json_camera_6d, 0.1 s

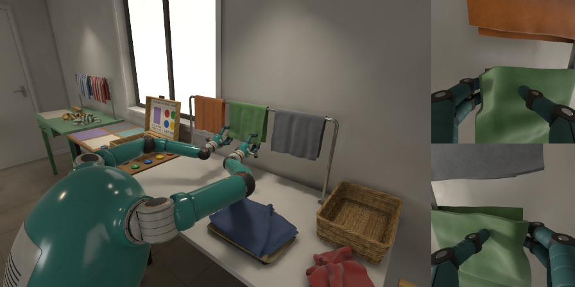R 221 -20 1274, 64 -51 57, 18 82 54, 39, tips 0 -28 145, 12 28 147, -12 28 147. L 83 -68 1392, 62 -52 59, -16 -82 -55, 43, tips 0 30 145, 12 -30 146, -12 -29 146. Base. Camera 695, 0 -93 -36
{"right": {"position": [0.221, -0.020, 1.274], "rotation": [0.746, 0.247, -0.618, 0.177, 0.821, 0.542], "gripper": 0.039, "thumb": [0.000, -0.028, 0.145], "index": [0.012, 0.028, 0.147], "middle": [-0.012, 0.028, 0.147]}, "left": {"position": [0.083, -0.068, 1.392], "rotation": [-0.765, -0.247, 0.595, -0.162, -0.820, -0.549], "gripper": 0.043, "thumb": [0.000, 0.030, 0.145], "index": [0.012, -0.030, 0.146], "middle": [-0.012, -0.029, 0.146]}, "base": [0.000, 0.000, 0.000]}

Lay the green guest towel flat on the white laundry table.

{"right": {"position": [0.222, -0.018, 1.276], "rotation": [0.746, 0.247, -0.618, 0.178, 0.821, 0.542], "gripper": 0.030, "thumb": [0.000, -0.023, 0.145], "index": [0.012, 0.023, 0.147], "middle": [-0.012, 0.023, 0.147]}, "left": {"position": [0.083, -0.064, 1.393], "rotation": [-0.765, -0.247, 0.595, -0.162, -0.820, -0.549], "gripper": 0.034, "thumb": [0.000, 0.024, 0.145], "index": [0.012, -0.023, 0.146], "middle": [-0.012, -0.024, 0.146]}, "base": [0.000, 0.000, 0.000]}
